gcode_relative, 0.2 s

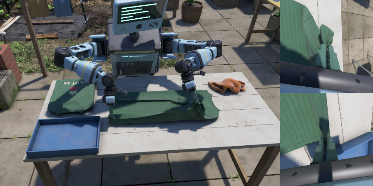R 573 -160 868, 37 -1 -93, 93 0 37, 6. L 600 319 965, 47 35 -81, 88 -27 39, 5. Base. Camera 1542 -71 1798, -78 6 -63, 8 100 0

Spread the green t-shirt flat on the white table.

T1 G91 G1 X-9.4 Y0.0 Z1.1 A-0.2 B-2.3 C0.0 S6.8
T2 G91 G1 X-21.3 Y0.2 Z2.9 A-1.6 B-2.2 C3.6 S7.0
